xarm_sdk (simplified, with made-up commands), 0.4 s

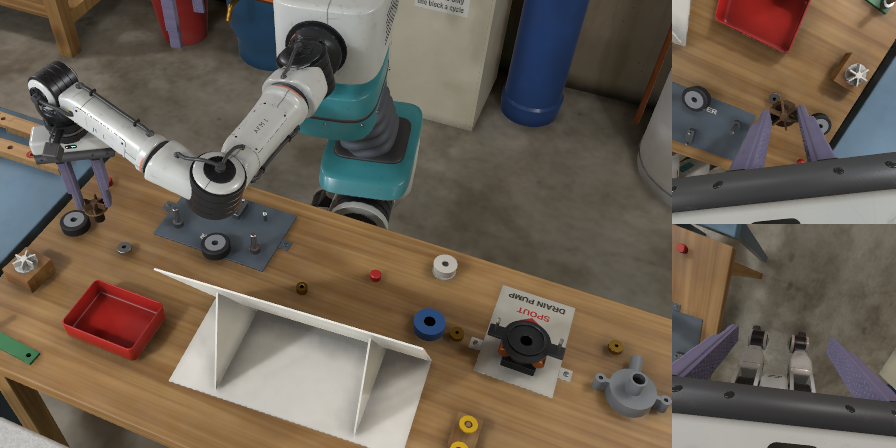R 373 6 1093, 0 0 -100, 0 -100 0, 128. L 396 473 1016, 0 0 -100, 93 37 0, 38. Base. Camera -235 1302 2002, 14 -65 -74, -98 -22 1
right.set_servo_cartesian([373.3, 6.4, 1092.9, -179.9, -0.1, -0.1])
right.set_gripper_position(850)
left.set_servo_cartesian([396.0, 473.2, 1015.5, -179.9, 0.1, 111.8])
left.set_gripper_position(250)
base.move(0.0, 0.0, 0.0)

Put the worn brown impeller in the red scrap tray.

right.set_servo_cartesian([373.2, 6.4, 1092.9, -179.9, -0.1, -0.1])
left.set_servo_cartesian([356.4, 556.6, 1015.1, -179.9, -0.2, 111.8])
left.set_gripper_position(0)
base.move(-0.2, -0.1, 0.0)
